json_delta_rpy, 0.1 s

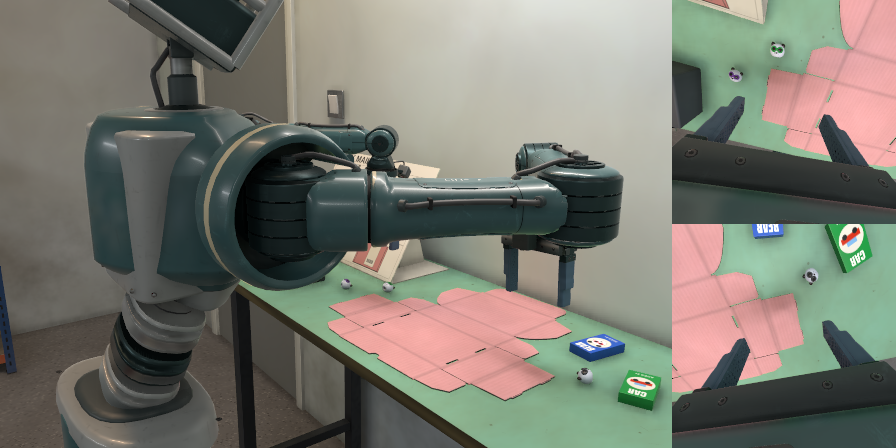R 524 -204 149, 0 -5 -100, -2 -100 5, 91. L 524 202 148, 0 5 -100, 1 -100 -5, 93. Base. Camera -277 -779 504, 56 79 -25, 82 -58 -1

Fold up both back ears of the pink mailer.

{"right": {"position": {"x": 11.9, "y": 2.5, "z": -21.2}, "rotation": {"roll": -0.1, "pitch": 0.0, "yaw": -0.1}, "grip": 0.51}, "left": {"position": {"x": 12.2, "y": -2.5, "z": -21.6}, "grip": 0.52}}
